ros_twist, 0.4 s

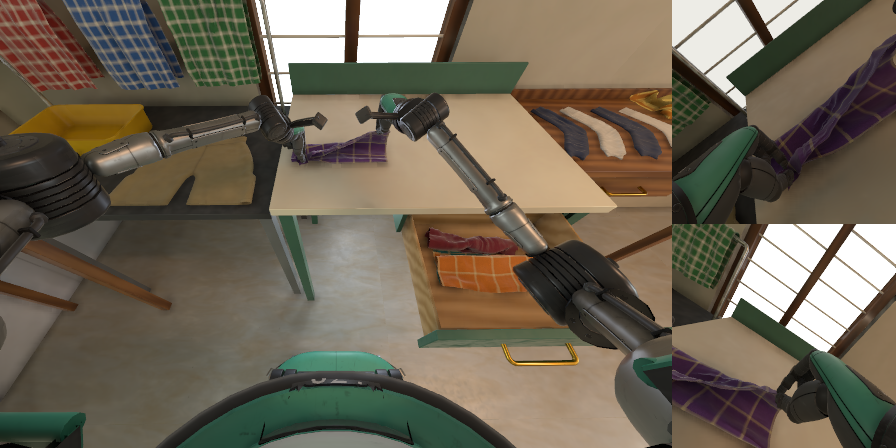R 682 -116 952, 42 11 -90, 90 2 43, 0, tips 14 43 123, 16 53 124, 6 45 63, -10 43 56, -22 42 51. L 675 100 864, 5 -9 -99, -100 4 -6, 0, tips 16 -40 123, 16 -55 124, 7 -45 63, -10 -43 56, -22 -42 51. Base. Head 0 48. Camera 127 0 1295, 58 0 -82, 0 -100 0

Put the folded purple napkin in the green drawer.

right_twist: {linear: {x: 0.000, y: 0.000, z: 0.000}, angular: {x: 0.00, y: 0.00, z: 0.00}}
right_gripper: {position: 0.000}
right_thumb: {thumb_x: 0.000, thumb_y: 0.000, thumb_z: 0.000}
right_index: {index_x: 0.000, index_y: 0.000, index_z: 0.000}
right_middle: {middle_x: 0.000, middle_y: 0.000, middle_z: 0.000}
right_ring: {ring_x: 0.000, ring_y: 0.000, ring_z: 0.000}
right_little: {little_x: 0.000, little_y: 0.000, little_z: 0.000}
left_twist: {linear: {x: 0.009, y: -0.002, z: 0.079}, angular: {x: 0.00, y: -0.15, z: 0.00}}
left_gripper: {position: 0.000}
left_thumb: {thumb_x: 0.000, thumb_y: 0.000, thumb_z: 0.000}
left_index: {index_x: 0.000, index_y: 0.000, index_z: 0.000}
left_middle: {middle_x: 0.000, middle_y: 0.000, middle_z: 0.000}
left_ring: {ring_x: 0.000, ring_y: 0.000, ring_z: 0.000}
left_little: {little_x: 0.000, little_y: 0.000, little_z: 0.000}
cmd_vel: {linear: {x: 0.000, y: 0.000}, angular: {z: 0.000}}
head: {pan: 0.00, tilt: 0.00}
